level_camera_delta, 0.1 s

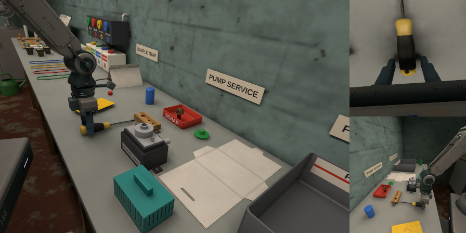R -264 376 589, 0 100 0, 61 0 -79, 49. Base. Camera 400, 5 46 89, 100 -10 0

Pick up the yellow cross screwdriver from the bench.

R500506500500500500500 B500500500
